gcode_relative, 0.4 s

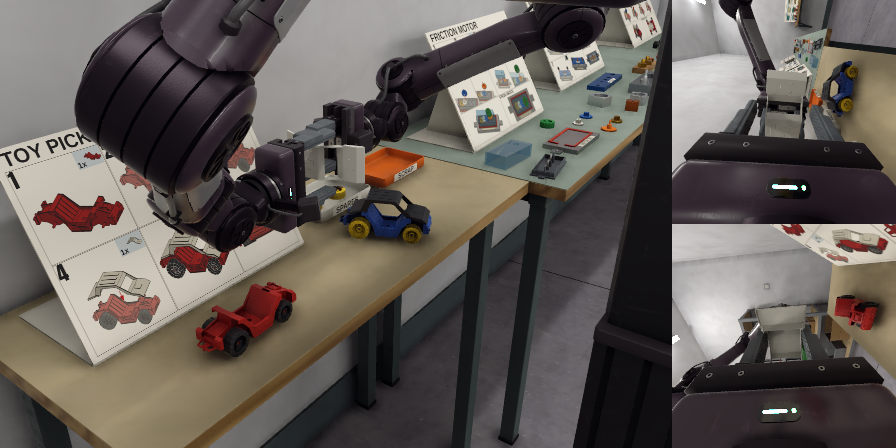R 402 8 206, -1 100 0, 0 0 -100, 49. L 355 16 206, 4 -100 0, 0 0 -100, 76. Base. Camera -191 672 536, 56 -70 -45, -78 -62 -2

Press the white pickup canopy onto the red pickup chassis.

T1 G91 G1 X0.0 Y0.0 Z0.0 A0.0 B0.0 C0.0 S32.5
T2 G91 G1 X-0.1 Y-0.4 Z0.1 A0.0 B0.0 C0.0 S32.4
